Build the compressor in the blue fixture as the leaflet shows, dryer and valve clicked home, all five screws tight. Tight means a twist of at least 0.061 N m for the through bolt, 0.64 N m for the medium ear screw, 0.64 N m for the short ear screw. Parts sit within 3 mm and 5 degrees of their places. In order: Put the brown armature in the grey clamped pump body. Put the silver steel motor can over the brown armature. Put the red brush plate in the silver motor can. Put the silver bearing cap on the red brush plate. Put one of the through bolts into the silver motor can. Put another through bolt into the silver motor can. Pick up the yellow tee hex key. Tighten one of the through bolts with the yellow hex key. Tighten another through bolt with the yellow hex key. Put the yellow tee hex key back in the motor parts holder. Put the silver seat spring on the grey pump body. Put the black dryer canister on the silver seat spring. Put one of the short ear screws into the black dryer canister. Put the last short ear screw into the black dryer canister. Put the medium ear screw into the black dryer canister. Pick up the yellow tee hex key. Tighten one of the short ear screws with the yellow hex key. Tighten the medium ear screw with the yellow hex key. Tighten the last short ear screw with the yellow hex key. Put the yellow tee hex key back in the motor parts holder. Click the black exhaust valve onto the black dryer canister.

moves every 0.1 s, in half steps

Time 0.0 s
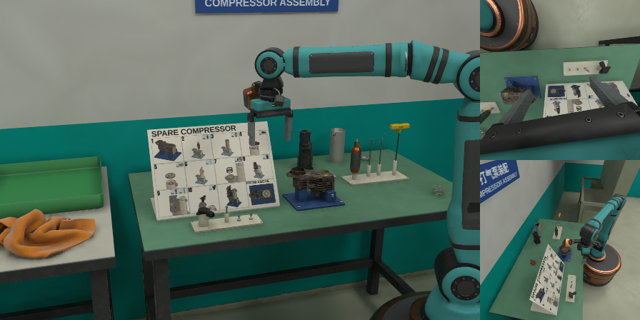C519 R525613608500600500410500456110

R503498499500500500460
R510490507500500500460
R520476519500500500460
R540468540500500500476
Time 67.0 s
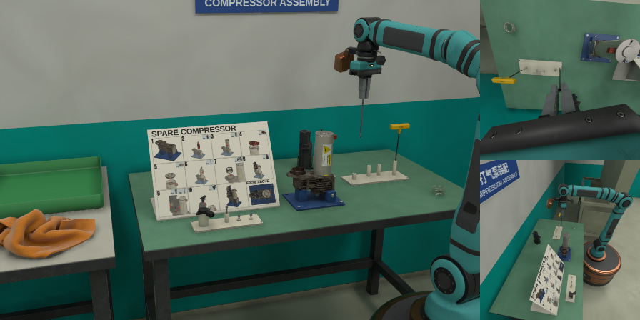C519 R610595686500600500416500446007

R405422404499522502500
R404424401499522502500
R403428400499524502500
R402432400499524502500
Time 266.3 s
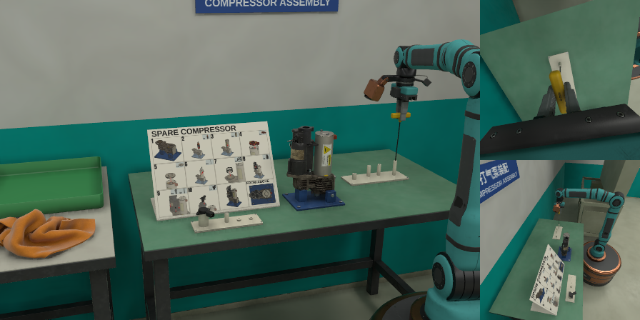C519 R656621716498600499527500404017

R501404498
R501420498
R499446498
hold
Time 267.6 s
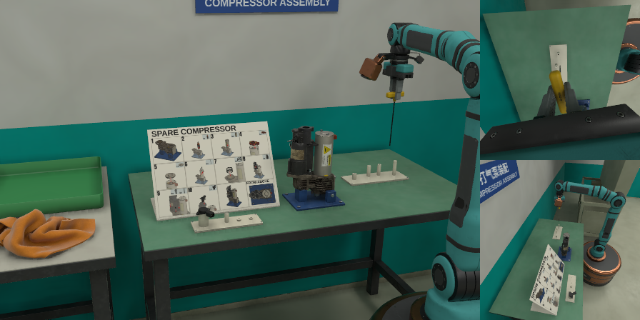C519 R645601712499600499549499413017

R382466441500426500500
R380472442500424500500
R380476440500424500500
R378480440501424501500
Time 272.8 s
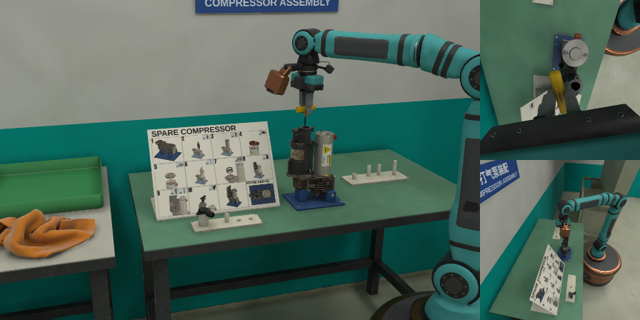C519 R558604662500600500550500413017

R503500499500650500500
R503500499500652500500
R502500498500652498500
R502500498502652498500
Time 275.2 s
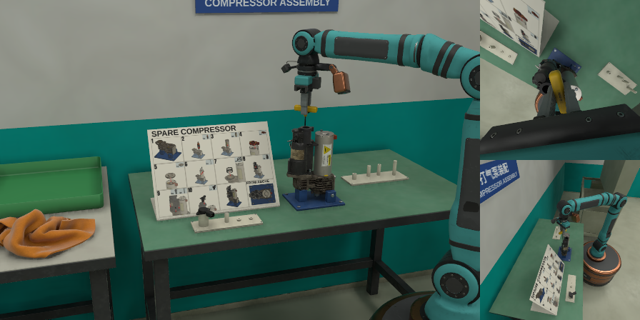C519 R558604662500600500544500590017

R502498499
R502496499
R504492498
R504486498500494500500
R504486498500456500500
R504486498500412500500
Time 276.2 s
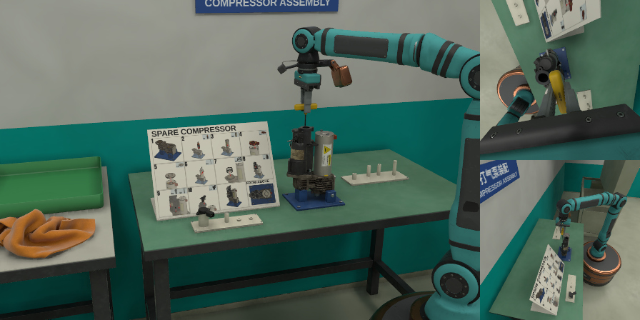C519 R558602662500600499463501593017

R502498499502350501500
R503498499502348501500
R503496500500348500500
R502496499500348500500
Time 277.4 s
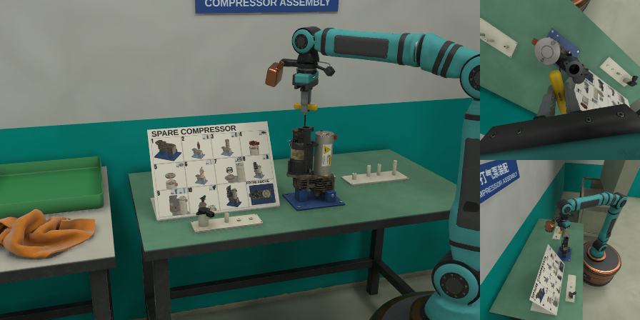C519 R558602662501600501457501410017

R502498499498348501500
R502498500498348500500
R504498500500348500500
R504496499500348500500
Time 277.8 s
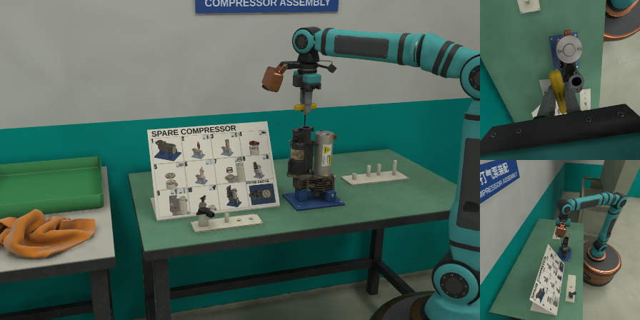C519 R558602662500600500545500411017

R503496499500348500500
R503496499500348500500
R501498499499350499500
R502500499499350498500
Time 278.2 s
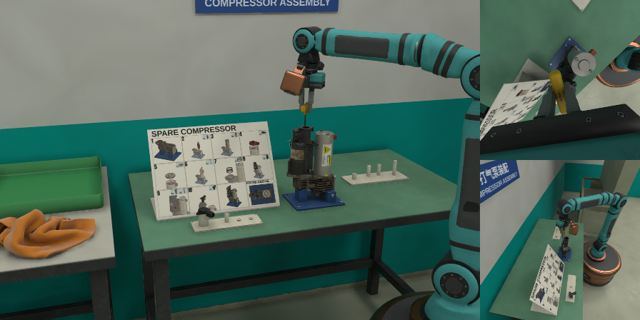C519 R558602662500600500596500471017

R502500499499378498500
R502500500500420500500
hold
hold
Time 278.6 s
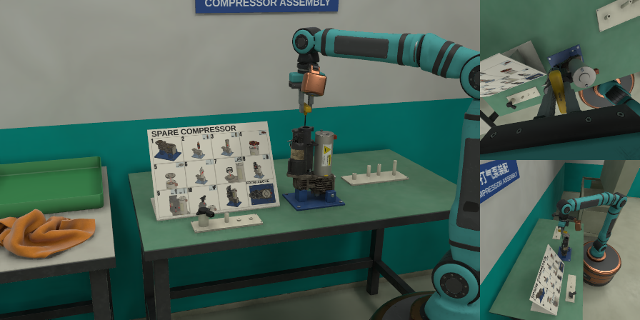C519 R558603662500600500599500515017

R502496498
hold
hold
R502500498
R502508498
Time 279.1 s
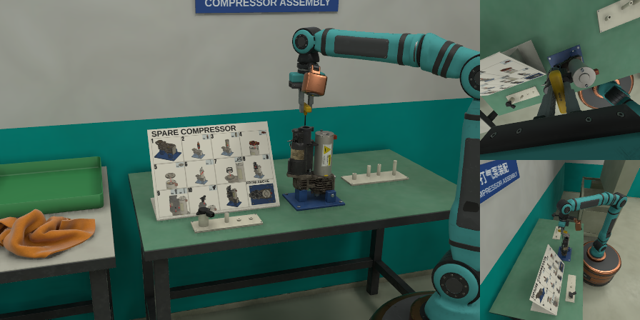C519 R558603662500600500599500516017

R502510498
hold
hold
R502500500500506500500
R502500500500544500500
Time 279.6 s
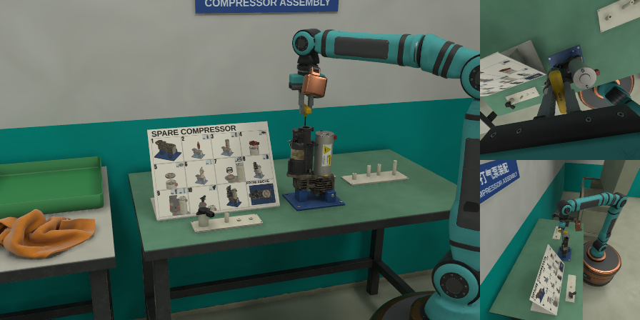C519 R558604662500600500599500515017

R504500499500588500500
R504500498500626500500
R504500498500644500500
R504500499500650500500
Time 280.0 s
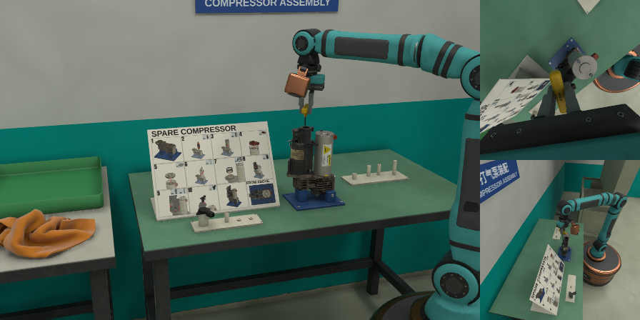C519 R558604662500600500593500463017

R502500499500652500500
R502500499500652500500
R501500499500652500500
R504500498500652500500
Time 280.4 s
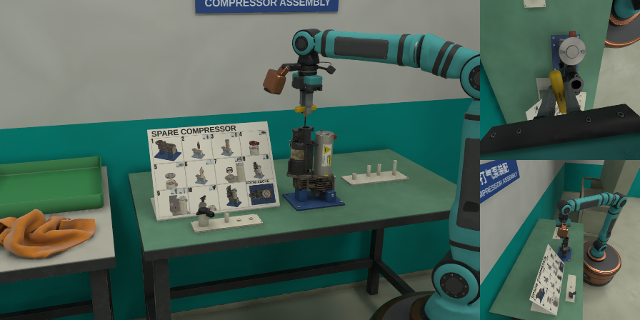C519 R558604662500600500547500412017

R503500499502652501500
R502500498502652500500
R502500498502654500500
R502500498500654500500
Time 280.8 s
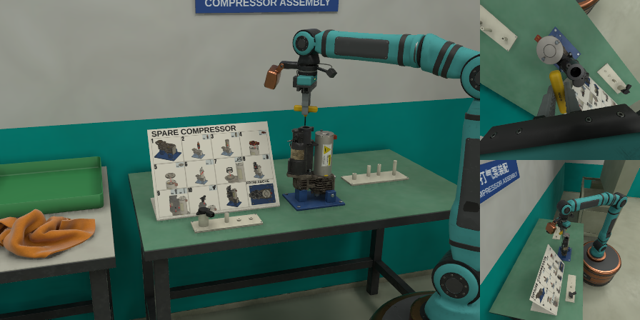C519 R558604662500600500469500405017

R502500499502654499500
R502500499502652499500
R501500499501652499500
R503500499501652498500
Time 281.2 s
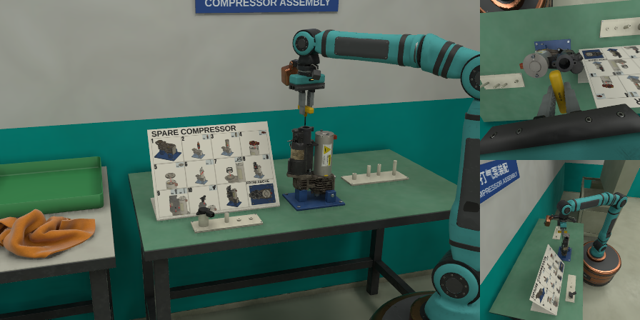C519 R558604661500600500406500466017

R502500501501652498500
R502500500500654500500
R502500500500654498500
R502500499499654498500
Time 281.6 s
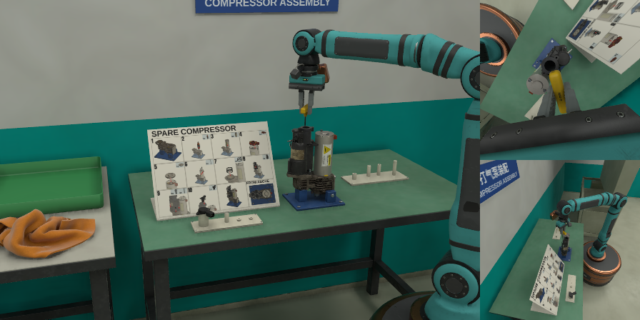C519 R558604662500600500411500545017

R502500499499652498500
R503500500499652498500
R503500500500652500500
R503500499500652500500
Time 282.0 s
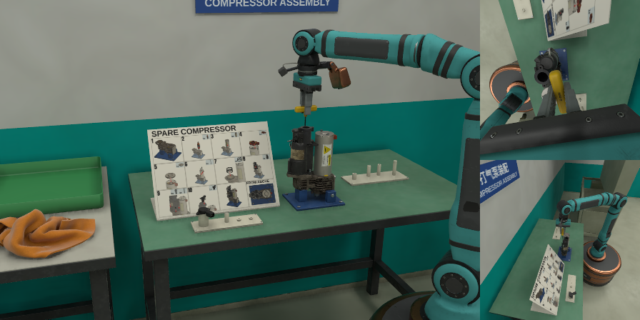C519 R558604662500600500471500596017

R502500499500652500500
R502498500500626500500
R502498500500582500500
R502494499
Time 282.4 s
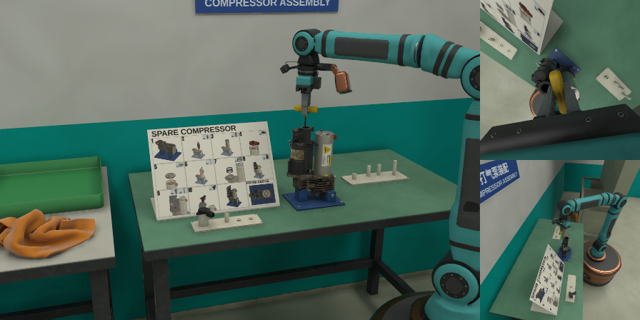C519 R558604662500600500535500594017

R502488499500514500500
R504486498500476500500
R504486498500430500500
R504490498500388500500
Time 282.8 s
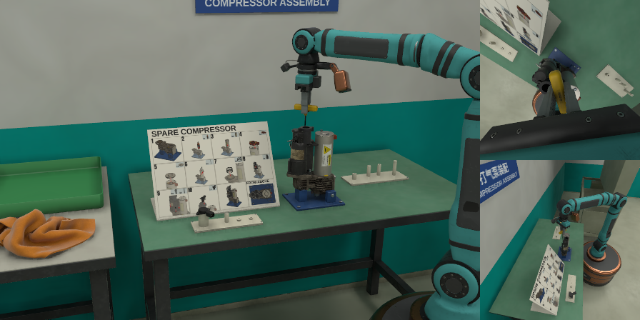C519 R558603662500600500534500594017

R502496499500362500500
R502496500500354500500
R502498498502350500500
R502496498502350500500
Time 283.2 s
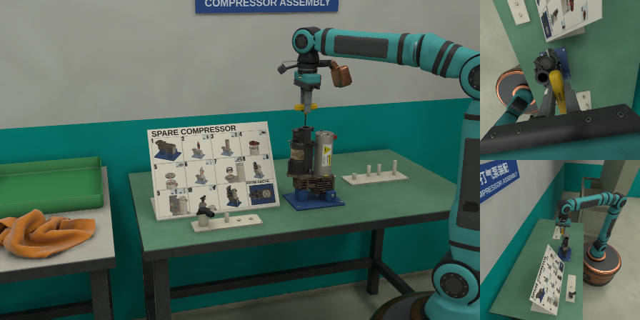C519 R558602662500600499462501592017

R503498497502348501500
R501498498500348500500
R501498499500348500500
R502498499500350500500
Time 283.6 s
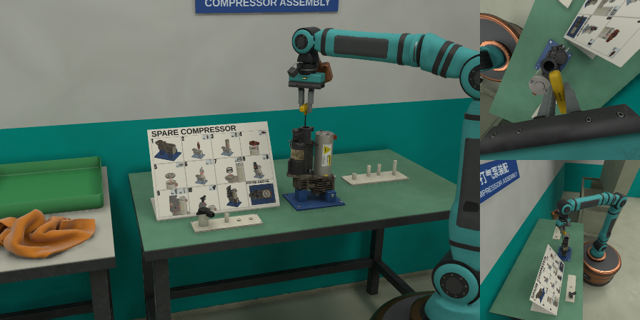C519 R558603662501600500407501536017

R504496499501350502500
R504496497500348502500
R504496498500348502500
R504498499500348500500
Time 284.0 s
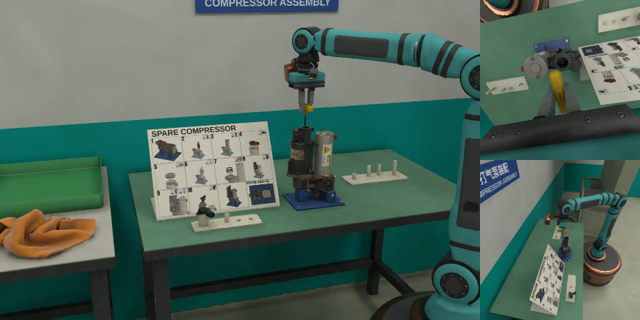C519 R558602662500600500406500467017

R503498499500348500500
R503498500500348500500
R503496500499348501500
R504496500498350501500
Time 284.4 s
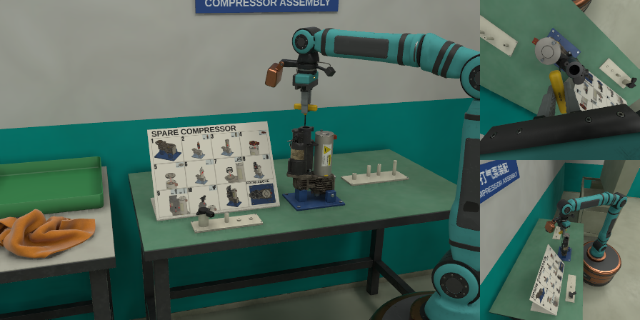C519 R558603662500600500469501405017

R504496499498350501500
R502498500500348500500
R502498498500348500500
R502498499500348500500
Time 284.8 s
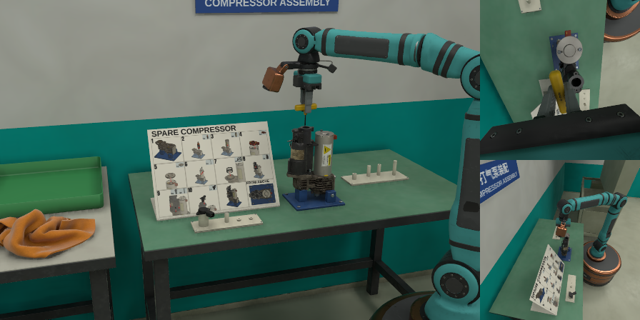C519 R558603662500600500547500412017

R503496499500348500500
R503496500500348500500
R503498500500348500500
R502500499499362498500
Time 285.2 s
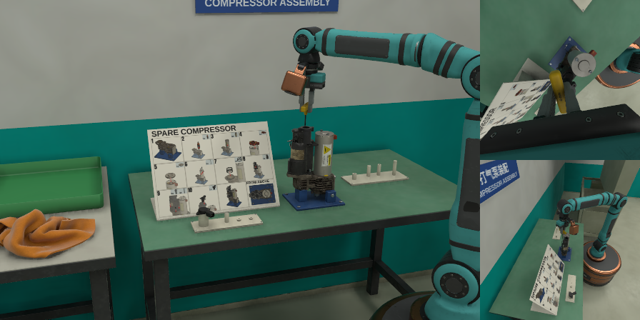C519 R558602662499600500596501473017

R502500499499402498500
hold
hold
hold
